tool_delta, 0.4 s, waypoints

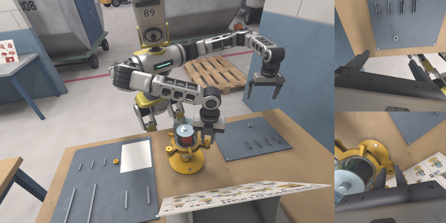R 112 519 440, 0 100 0, 97 0 -25, 24. L 423 498 682, 0 100 0, -99 0 15, 110. Base. Camera 676, -6 63 78, 100 10 0

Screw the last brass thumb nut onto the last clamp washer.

R499500499500500501515 L501499500500500501500 B500500500
